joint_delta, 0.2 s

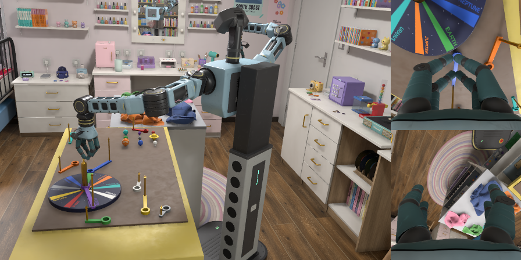R joints 13 130 -7 102 -50 91 95, 353 -443 372, 0 0 -100, 0 100 0, 112, tips 19 -66 131, 19 66 131, -19 66 131, -19 -66 131. L joints 102 108 -111 86 -93 81 1, 272 641 103, 0 0 -100, 92 38 0, 0, tips 19 4 131, 19 -12 131, -19 -7 132, -19 7 132. Torso joints 725. Base. Camera -973 1365 766, 62 -70 -36, -73 -68 5

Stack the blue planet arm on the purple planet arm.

L500500499502500499502499t500505500i500503500m500498499r500503499 B500500500
